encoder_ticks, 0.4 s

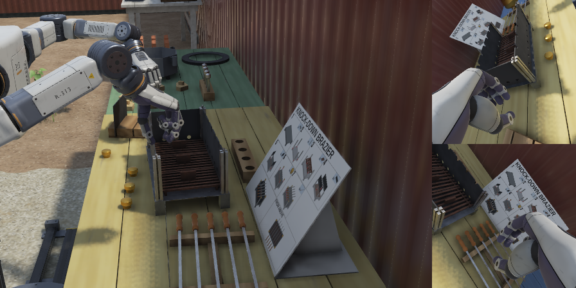R joints 81 82 -60 109 94 -73 2, 500 -379 293, 0 0 -100, 90 43 0, 24, tips 15 27 124, 24 66 125, 6 66 125, -10 40 66, -21 39 60. L joints 92 83 -92 116 114 -53 -37, 455 282 194, 6 -9 -99, -45 88 -10, 21, tips 15 -29 124, 21 -65 125, 4 -64 125, -12 -65 122, -28 -67 109. Torso joints 655. Base. Camera 501 -1454 732, 11 91 -39, 99 -12 -2
2969,2976,1366,3283,3120,1213,2075,24,15,27,124,24,66,125,6,66,125,-10,40,66,-21,39,60,3093,2989,1006,3372,3348,1442,1624,21,15,-29,124,21,-65,125,4,-64,125,-12,-65,122,-28,-67,109,655,0,0,2048

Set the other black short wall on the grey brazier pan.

2969,2976,1366,3283,3120,1212,2075,24,15,27,124,24,67,125,6,66,125,-10,40,66,-21,39,60,3072,3169,1010,3468,3262,1487,1746,21,15,-29,124,21,-66,125,4,-64,125,-12,-65,122,-28,-67,109,655,0,0,2048
